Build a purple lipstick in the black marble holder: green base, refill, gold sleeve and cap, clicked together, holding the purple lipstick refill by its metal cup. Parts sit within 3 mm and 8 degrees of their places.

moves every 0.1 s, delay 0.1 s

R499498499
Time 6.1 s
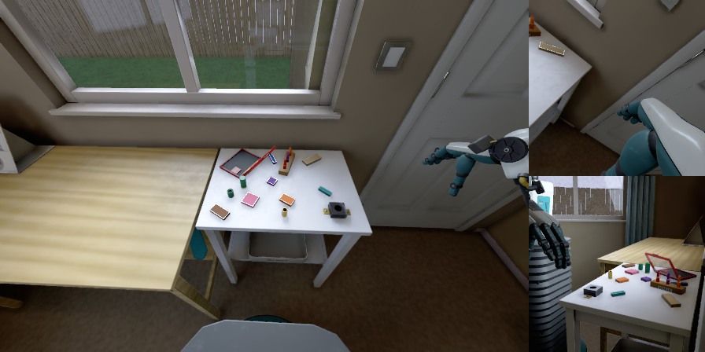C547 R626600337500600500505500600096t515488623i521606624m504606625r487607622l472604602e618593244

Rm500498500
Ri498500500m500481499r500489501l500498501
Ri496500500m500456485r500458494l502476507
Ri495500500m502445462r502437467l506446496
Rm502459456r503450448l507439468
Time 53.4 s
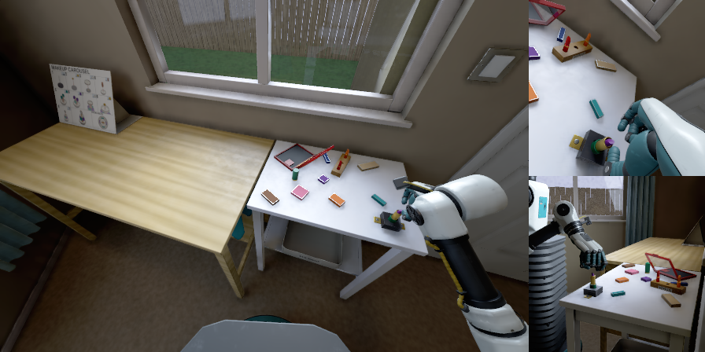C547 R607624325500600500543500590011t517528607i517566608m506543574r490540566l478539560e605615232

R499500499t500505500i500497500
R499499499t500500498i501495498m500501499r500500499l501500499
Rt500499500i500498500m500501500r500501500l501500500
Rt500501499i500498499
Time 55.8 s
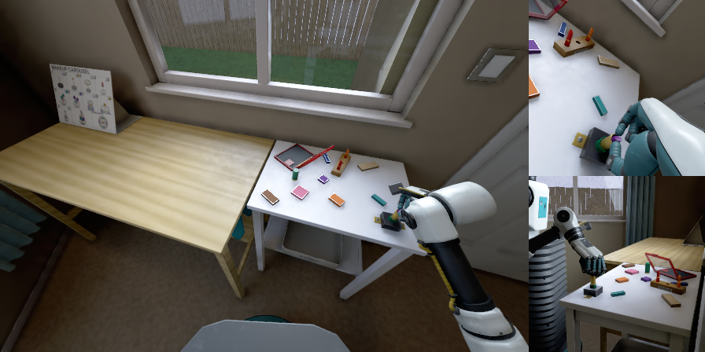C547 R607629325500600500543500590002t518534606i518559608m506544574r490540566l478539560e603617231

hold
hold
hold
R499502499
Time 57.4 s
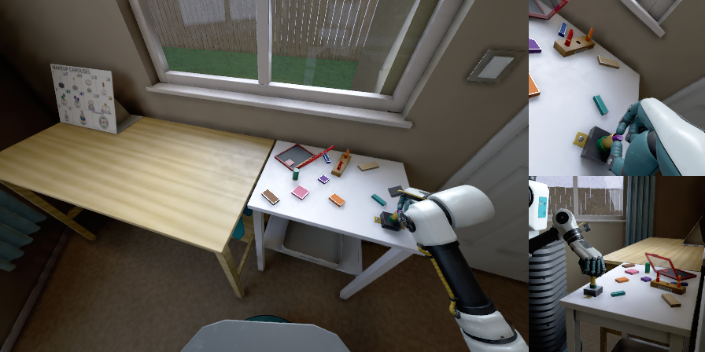C547 R607630325501600502543498590002t517535605i519559606m506544572r490540565l479539558e604618230

hold
R498502499
hold
hold
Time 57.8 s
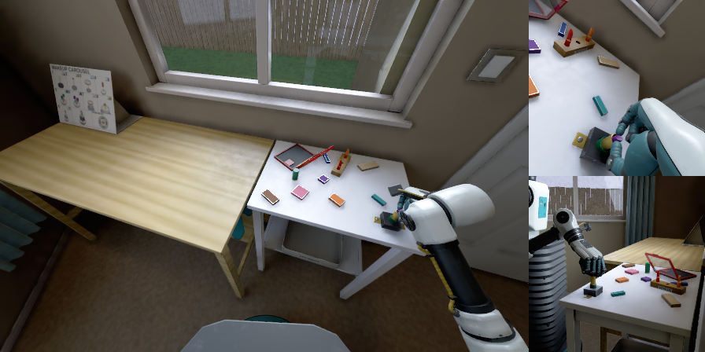C547 R607630325501600501543499590002t517535605i519559606m506544572r490540564l479539558e603618231

R499500499499500501500
R499498499
R499495500t500498501i499503501
R499490500t500494502i499507501m500500501r500500501l500500501
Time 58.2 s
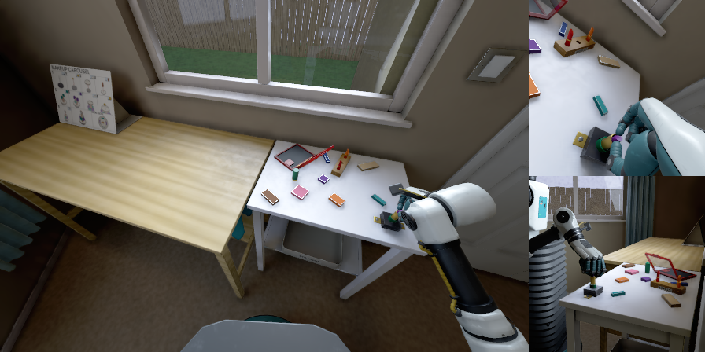C547 R607630325500600500543500590002t517534606i518559607m506544572r490540564l479539558e604617230

R499482499t500492500i499508500m500500502r500500502
R499477499t500493500i499506500
R499477499
R498481500
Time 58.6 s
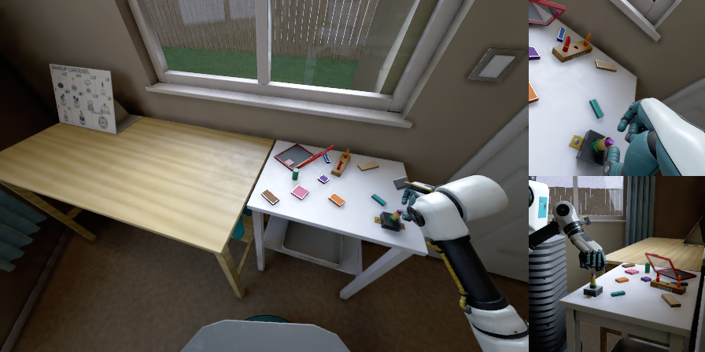C547 R607623325500600500543500590014t517526606i517568607m506544574r490540566l478539559e606614232

R498488500
hold
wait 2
Rt500499501i500502502
Rt500494509i498509511
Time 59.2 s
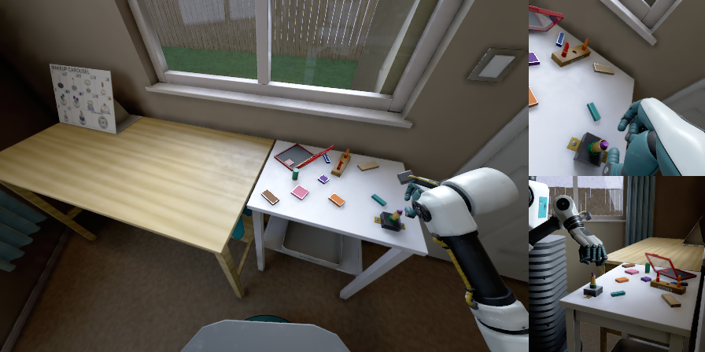C547 R607620325500600500543500590016t517525606i517568607m506544574r490540566l478539559e608612234

Rt500481517i497522517
Rt501471515i499529513
Rt498470507i500523505
Rt499482501
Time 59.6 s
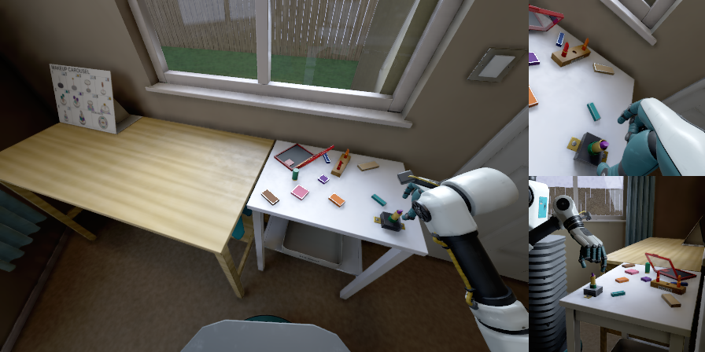C547 R607620325500600500543500590053t518502624i515596625m506544574r490540566l478539559e608612234

Rt498492499i501506499
Rt499497499
Ri500502499
hold
R499493500500498500500t499511501i499484501
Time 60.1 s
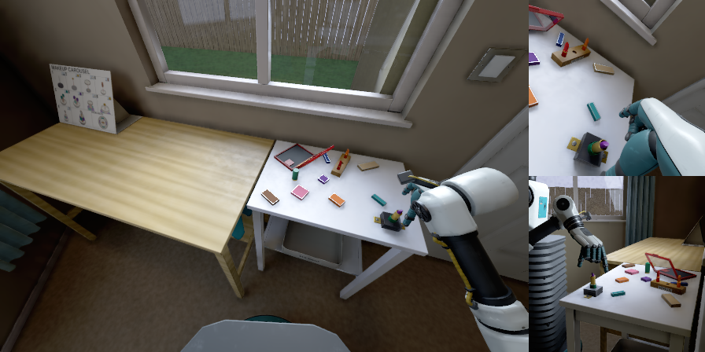C547 R607620325500600500543500590071t516488623i516605624m506544574r490540566l478539559e608612234

R498484501500496499500t500517502i500482502
R492474507500492499500t500515501i500484501
R483468516499488499500t500511500i500487500
R474470527499485498500t500511500i500488500
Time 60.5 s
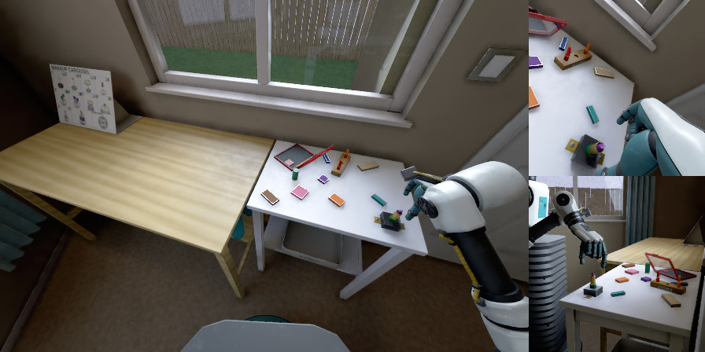C547 R606615326501600500538499593048t515502625i515588625m506544574r490540566l478539559e608610237

R466478536500483498500t500513500i500488500
R461487540500482498500t500511500i500495500
R458493541500482497500t500509500i500495500
R456496540500482497500t500498500m500500499r500500499
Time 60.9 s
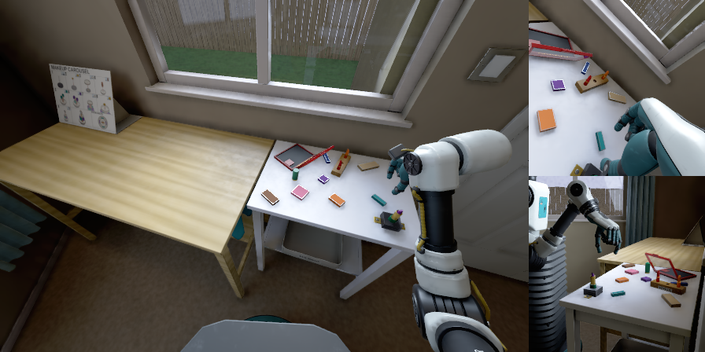C547 R594606339503600500516500599028t515516625i515574625m506544574r490540566l478539559e586617262

R455498538500482497500t500501500m499500500r500500499
R453498536500482497500m500500499
R451498533501482498500
R449498530501482498500t500502500i500499500m500500501
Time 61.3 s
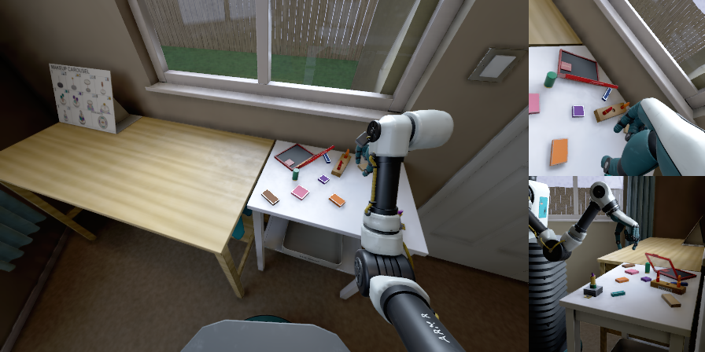C547 R577605355506600500491500600024t515519625i515572625m506543574r490540566l478539559e563613279

R448498527501482498500t500503500i499500500m500500501r500500501
R446500524501482498500i499500500
R445503522502482498500i500500499
R447511520502482498500i501500500
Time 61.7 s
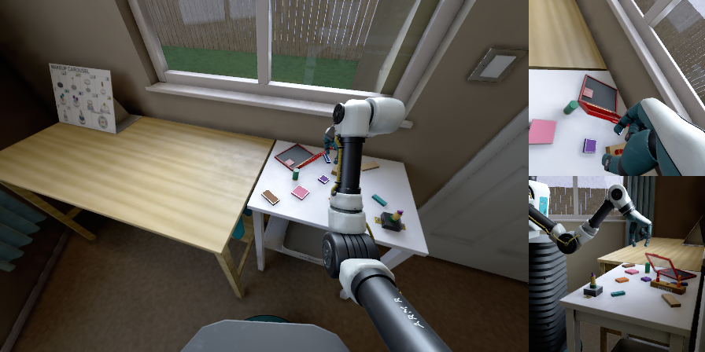C547 R556605367509600503466500594021t515521625i515572625m506543574r490540566l478539559e546607286

R453523517501482498500
R462533513501483498500
R475539508502485499500
R486536504502488500500
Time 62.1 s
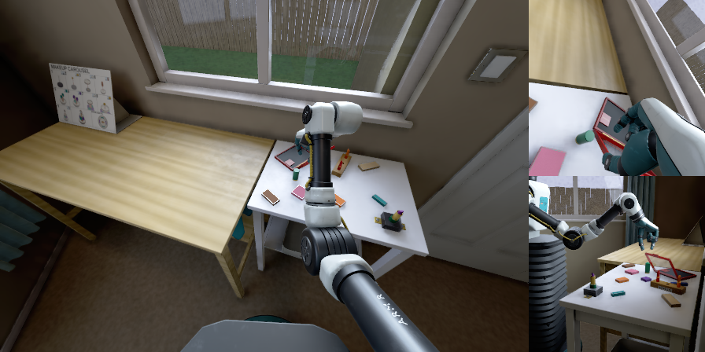C547 R538614374511599506444501583021t515522625i516572625m506543574r490540566l478539559e536605286

R495527501501491500500
R498514500501495499500
R499506499
hold
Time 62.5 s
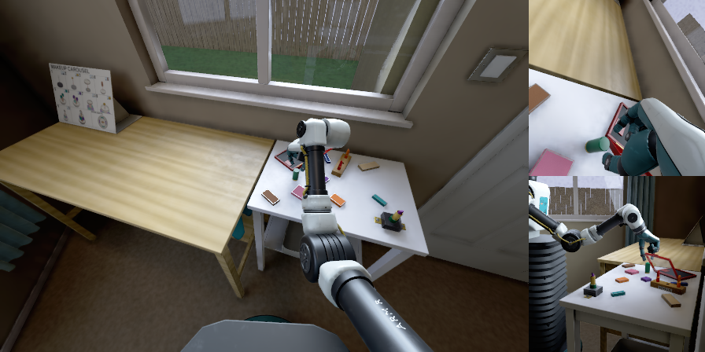C547 R534626376510599509433500574021t515522625i516572625m506543574r490540566l478539559e536608284

hold
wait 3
R499497499
hold
hold
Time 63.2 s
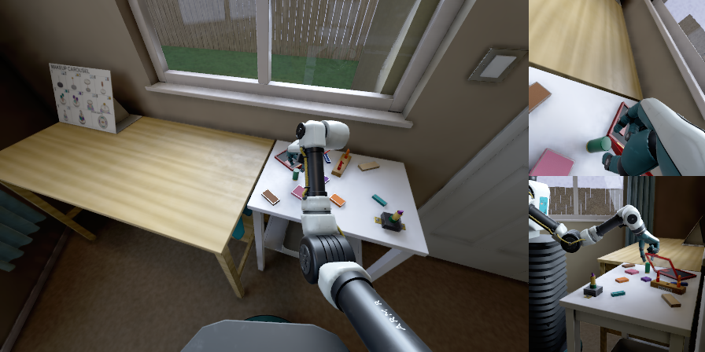C547 R534627376511599509433500574021t515522625i516572625m506543574r490540566l478539559e535608284

hold
R499504499t500501500
R499509499t500506499i500495499m500500499r500500499
R499512499t500501500i499500500m499500500
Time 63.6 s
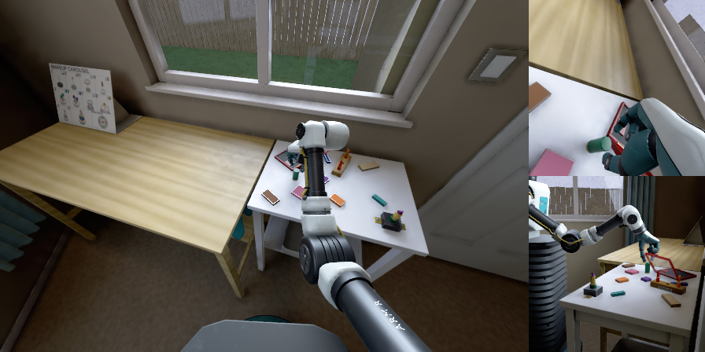C547 R534628376511599509433500574020t515522625i516572625m506543574r490540566l478539559e535608283

R499510500t500506499i500495499m500500499
R499507500t500504500i500497500m500500501r500500501
R499504499i500496500
Rt500503500
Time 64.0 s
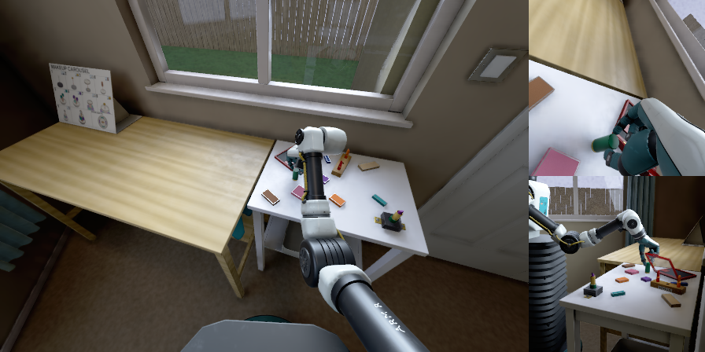C547 R534632376511599509433500574012t515528624i516567625m506543574r490540566l478539559e536610282

Rt500503500i500497500
Rt500503500i500496500
Rt500499500i499500500
Rt500504499i500496499m500500499r500500499
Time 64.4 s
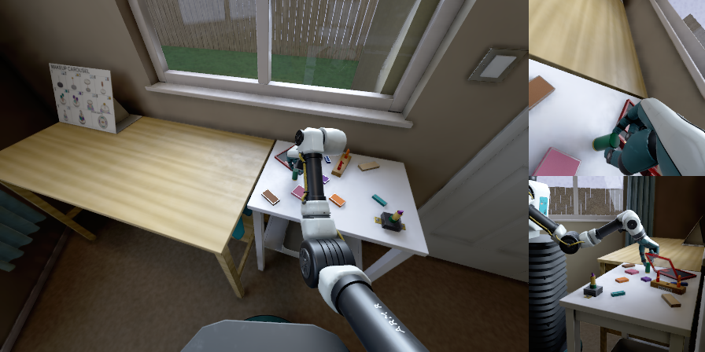C547 R534632376511599509433500574010t516530625i515566626m506543574r490540567l478539559e536610282

Rt500508498i501492498m500500497r500500497l501500498
Rt500510497i501491497
Rt501511497i502490497m500500497r500500497l501501497
Rm500500497r500500497
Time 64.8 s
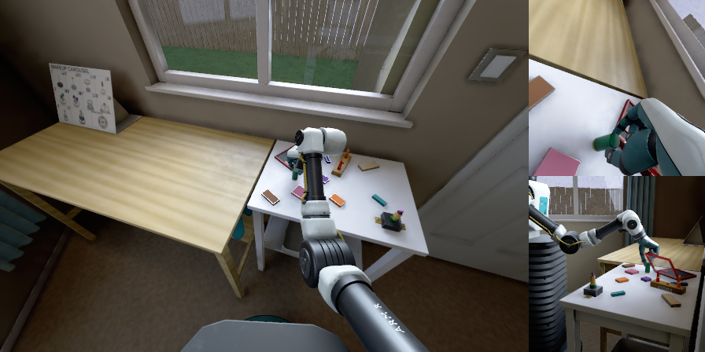C547 R534632376511599509433500574008t515531624i515564625m506543572r490540564l479539557e536610282

R499494499500499500500t501516495i502485496m500500497r500500497l500500498
R499485499t502520494i503481494m500500497r500500497l500500498
R500471500t502520493m500500497r500500497l500500498
R500459499t502521493i503480493m500500497l500501498
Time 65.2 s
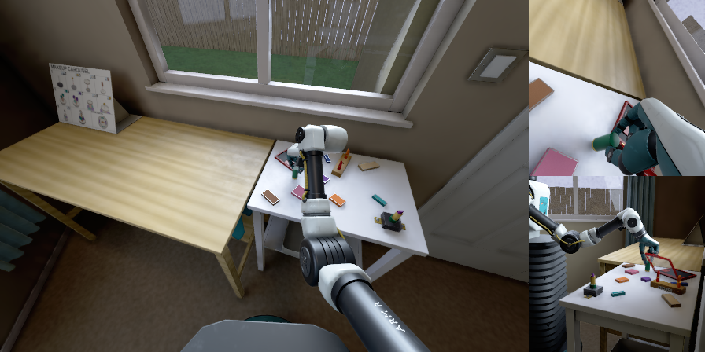C547 R534629376510599510432500574007t515532624i516564625m506544568r490540560l479540554e536609283

R502449499500502500500i502479492m500500497r500501497l500501498
R506444498500505500500t503521492m500500497l500501498
R516446497500508500500t503522492i504478492m500501498
R528451495500511500500m500501498r500501499l500501499
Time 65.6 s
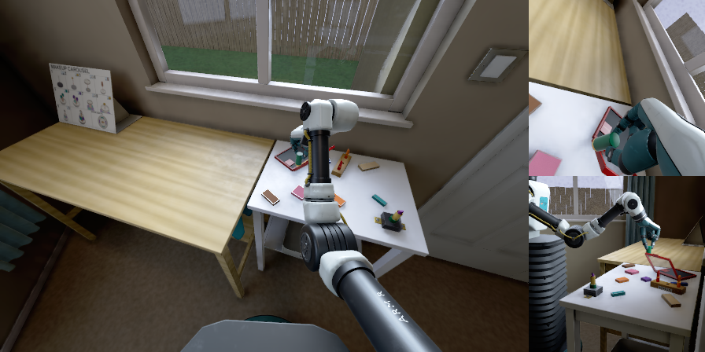C547 R536609376511599509436500577006t515532624i515564625m506544564r490541557l478541552e536602288

R539462493499513500500i504477491m500501499
R548472492500514500500t503523491r499501499
R553485491500513500500i501476490r499501499
R555493489500513500500
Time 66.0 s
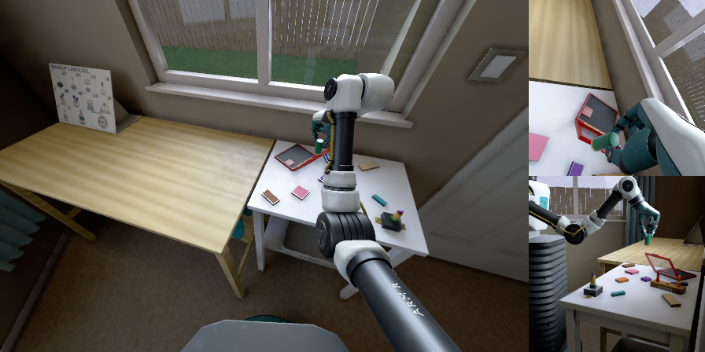C547 R553595373512599507450500587007t515533624i518564625m506545563r490542556l478542551e544597292

R555497485500514500500
R553498480500514500500
R549498474500513499500
R547498468499513499500
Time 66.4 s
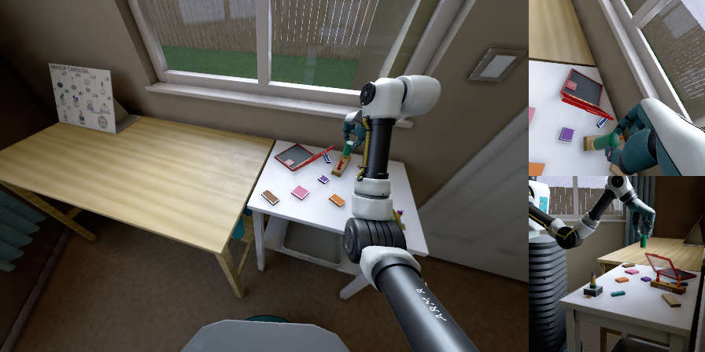C547 R575595367513599505468499595007t516533624i515564625m507545563r490542556l478542551e560600289

R543498462500514500500
R537498457500514500500
R533499452500514500500
R529500450499513500500
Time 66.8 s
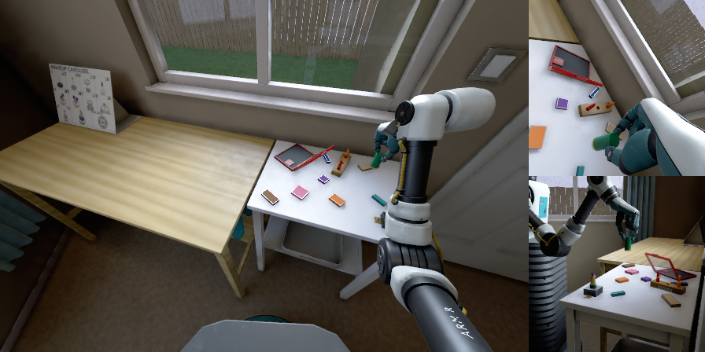C547 R592595351514599502487499599007t516533624i515564625m507545563r490542556l478542551e576607280

R526505451499513500500
R524511454500513500500
R520518459500512500500
R514525469499511500500
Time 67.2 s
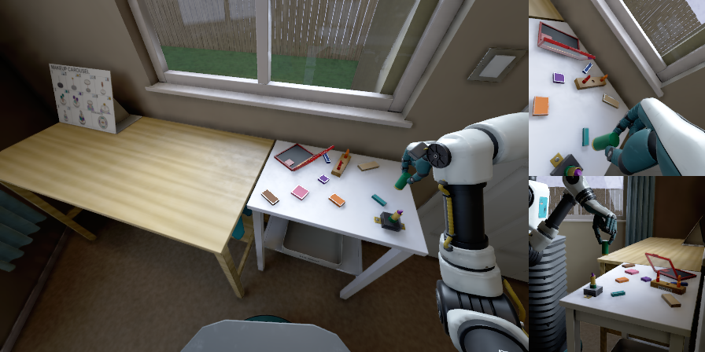C547 R603598332514599500505499600007t516533624i515564625m507545563r490542556l478542551e598610259

R508529480499509500500
R503525490500507500500
R501516496500504500500
R500506499500502500500
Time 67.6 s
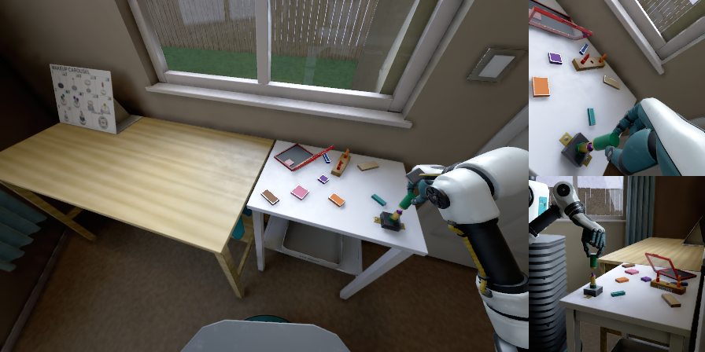C547 R606609325514599498517500599007t516533624i515564625m507545563r490542556l478542551e610608239

hold
hold
hold
R500499498502500500500
R500500497503500500500
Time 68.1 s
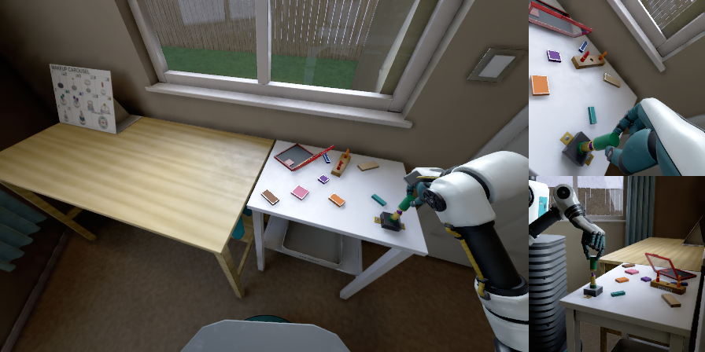C547 R606611325514599497518500598007t516533624i515564625m507545563r490542556l478542551e610609238

R500502497503500500500
R499504498
R498505499
R498504500
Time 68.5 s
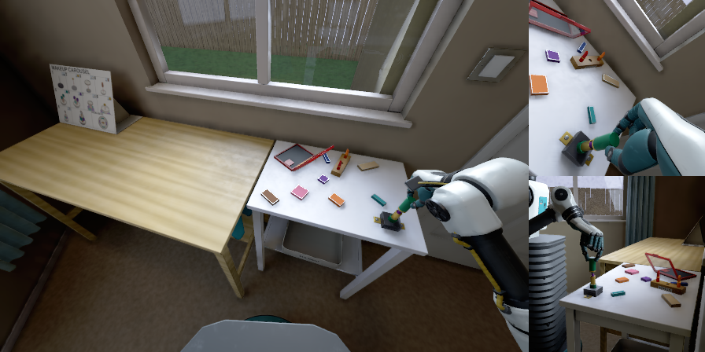C547 R607612324514599501518497598007t516533624i515564625m507545563r490542556l478542551e614605232

R499504500
R499504500
R499505500
R498505500
